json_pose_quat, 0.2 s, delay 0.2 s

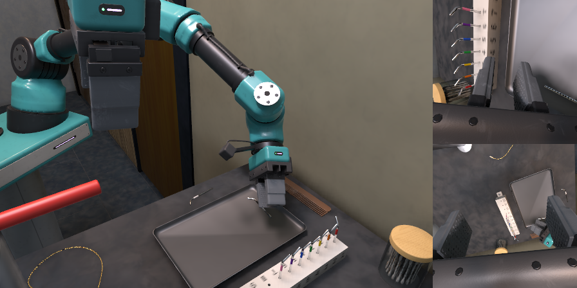R 753 -216 400, -9 -10 -99, -79 62 1, 94. L 857 64 79, 39 -67 -63, -54 39 -75, 26. Camera 992 -433 530, -40 75 -53, 88 47 0
{"right": {"position": [0.753, -0.216, 0.400], "rotation": [0.062, 0.437, -0.897, 0.027], "gripper": 0.094}, "left": {"position": [0.857, 0.064, 0.079], "rotation": [0.053, -0.350, 0.833, -0.425], "gripper": 0.026}}

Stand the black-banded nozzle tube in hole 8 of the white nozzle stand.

{"left": {"position": [0.841, 0.092, 0.081], "rotation": [0.118, -0.027, 0.960, -0.253]}}
